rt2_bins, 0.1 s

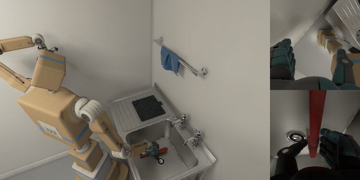R 315 -530 672, 33 -20 -92, 70 70 10, 44, tips 0 -41 180, 43 29 183, 14 29 183, -14 29 183, -43 29 183. L 281 338 1448, 0 0 -100, 0 -100 0, 156, tips 0 97 180, 43 -93 183, 14 -93 183, -14 -93 183, -43 -93 183. Camera -364 -722 2098, 67 35 -66, 41 -91 -7

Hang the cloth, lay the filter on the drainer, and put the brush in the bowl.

0 128 128 128 128 128 128 127 128 124 128 128 133 128 128 133 128 128 132 128 128 133 128 128 128 128 128 128 128 0 128 128 128 128 128 128 128 128 128 128 128 128 128 128 128
